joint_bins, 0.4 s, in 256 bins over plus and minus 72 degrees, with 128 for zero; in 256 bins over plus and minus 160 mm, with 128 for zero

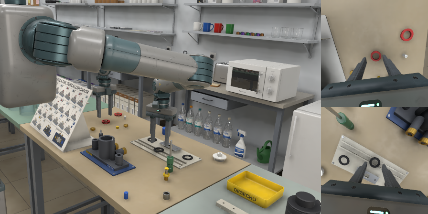R joints 80 27 -106 96 -102 71 51, 591 -111 55, 0 0 -100, -36 93 0, 58. L joints 86 50 -115 91 -94 62 -47, 609 372 52, 0 0 -100, 100 1 0, 62. Torso joints 856. Base. Camera -276 -1027 590, 66 70 -28, 74 -67 5

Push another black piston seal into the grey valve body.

125 128 127 126 125 126 128 115 128 128 128 128 128 128 128 124 128 128 128 128
